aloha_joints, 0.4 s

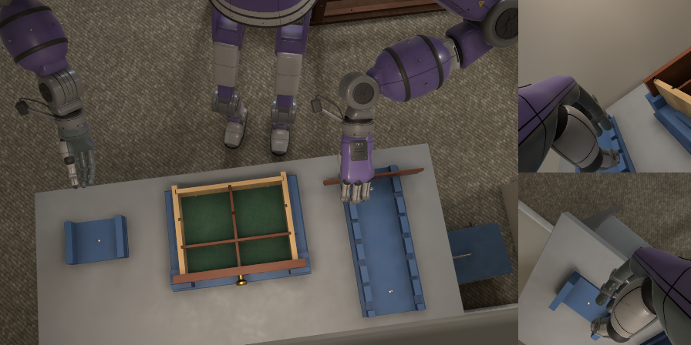R joints 34 75 -56 110 28 -31 -138, 468 -334 111, 94 27 -20, -17 -15 -97, 16, tips 15 31 125, 22 62 125, 4 62 125, -12 63 122. L joints 21 68 -47 136 -11 -70 88, 393 260 146, 35 6 -93, -91 -20 -36, 26, tips 15 -27 125, 21 -67 126, 4 -67 125, -12 -67 121. Torso joints 515. Base. Camera 622 112 1193, -22 -4 -98, -16 99 0
[0.368, 1.190, -0.812, 2.373, -0.190, -1.223, 1.528, 0.27, 0.015, -0.027, 0.125, 0.021, -0.067, 0.126, 0.004, -0.067, 0.125, -0.012, -0.067, 0.121, 0.590, 1.302, -0.973, 1.924, 0.487, -0.536, -2.405, 0.17, 0.015, 0.031, 0.125, 0.022, 0.062, 0.125, 0.004, 0.062, 0.125, -0.012, 0.063, 0.122, 0.515, 0.000, 0.000, 0.000]

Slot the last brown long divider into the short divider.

[0.247, 1.555, -0.767, 2.376, 0.048, -1.006, 1.707, 0.27, 0.015, -0.027, 0.125, 0.021, -0.067, 0.126, 0.004, -0.067, 0.126, -0.012, -0.067, 0.121, 0.590, 1.303, -0.973, 1.925, 0.487, -0.538, -2.405, 0.17, 0.015, 0.031, 0.125, 0.022, 0.063, 0.125, 0.004, 0.062, 0.125, -0.012, 0.063, 0.122, 0.515, 0.000, 0.000, 0.000]
